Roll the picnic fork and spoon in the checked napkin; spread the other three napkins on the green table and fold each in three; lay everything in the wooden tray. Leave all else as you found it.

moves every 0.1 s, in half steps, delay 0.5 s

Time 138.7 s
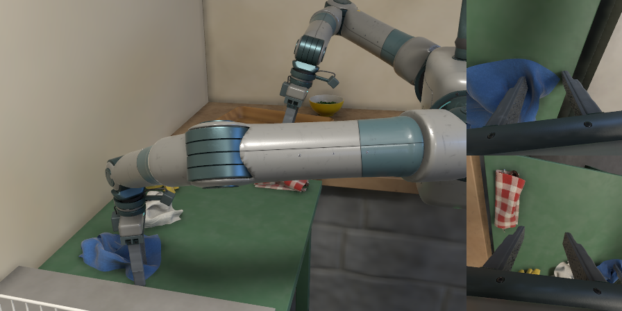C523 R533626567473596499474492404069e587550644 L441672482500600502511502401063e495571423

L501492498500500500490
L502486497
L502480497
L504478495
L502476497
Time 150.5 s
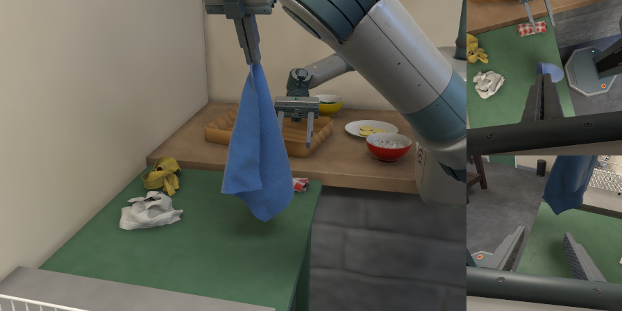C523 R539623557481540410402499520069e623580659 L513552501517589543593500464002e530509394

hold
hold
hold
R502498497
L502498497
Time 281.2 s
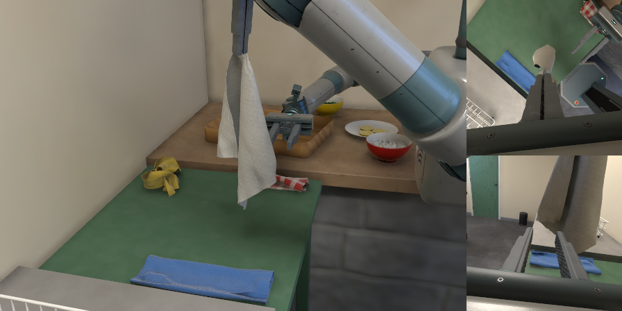C523 R527613530472503404404500528040e605596654 L504549509491599514584500554002e521507418

hold
L504498498
hold
L504498498502502501500
L502498497
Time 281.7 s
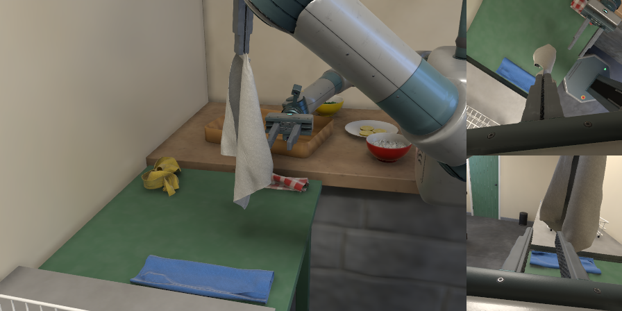C523 R527613530472503404404500528040e605596654 L505550510493599515592500540002e519509419

hold
hold
hold
hold
hold
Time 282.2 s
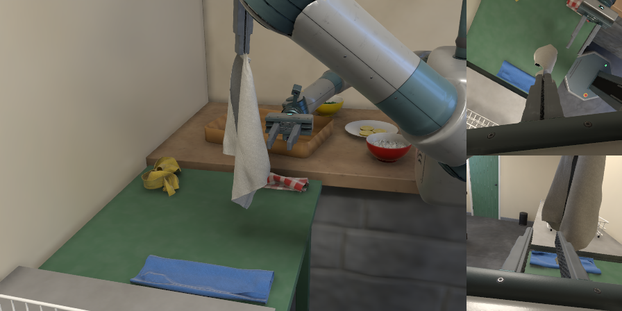C523 R527613530472503404404500528040e605596654 L505549510493598516593500537002e519510419

hold
hold
hold
hold
hold
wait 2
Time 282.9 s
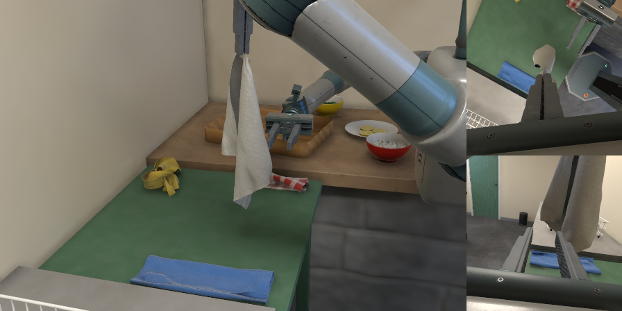C523 R527613530472503404404500528040e605596654 L505549510493598516593500537002e519510419

hold
hold
hold
hold
hold
hold
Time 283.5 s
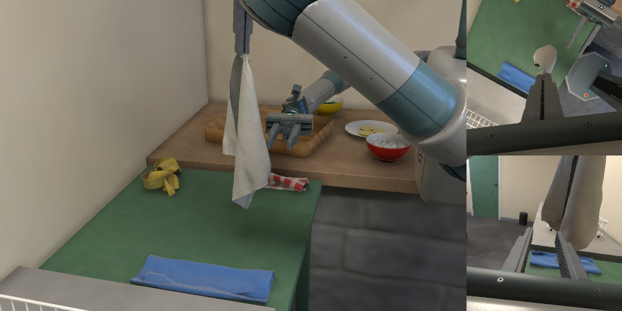C523 R527613530472503404404500528040e605596654 L505549510493598516593500537002e519510419

hold
hold
hold
hold
hold
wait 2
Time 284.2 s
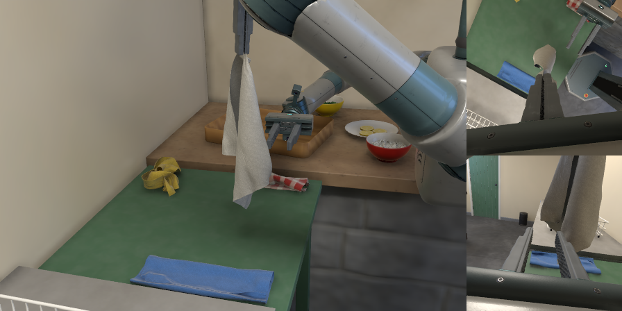C523 R527613530472503404404500528040e605596654 L505549510493598516593500537002e519510419

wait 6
L502498497506498502500e504500485
L502498497514494505500
L502498494518492509500
L502498494522492511500
L502498494522494511500
L501498496522494511500
R501498498 L501498496522492511500
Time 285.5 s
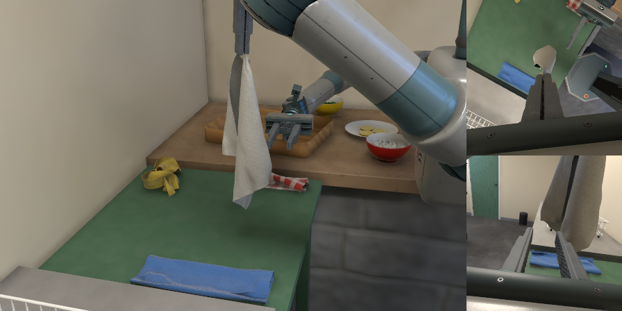C523 R527613530472503404404500528040e605596654 L505550510492598519593500538002e520510417

L501498496520492510500
L501498496520492510500
L504498495521494508500
L501496496523492510500
L502496494522492511500
